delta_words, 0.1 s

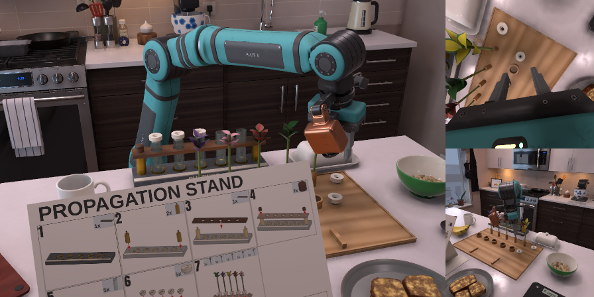R 249 423 902, 11 98 16, 81 0 -59, 46. Camera 582, 0 42 91, 100 1 0

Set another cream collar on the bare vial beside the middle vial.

R right 10 down 68 away 10 tipright 1
